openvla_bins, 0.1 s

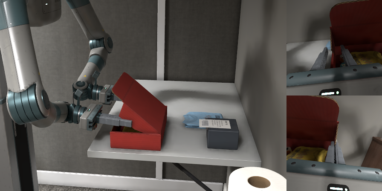R -52 99 1335, 98 15 -13, -18 37 -91, 2. L -14 10 1581, 99 12 -7, -10 28 -95, 48. Base. Camera 634, 0 -94 -33

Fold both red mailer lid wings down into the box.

130 128 128 128 128 128 8 128 128 128 128 128 128 96 126 128 128
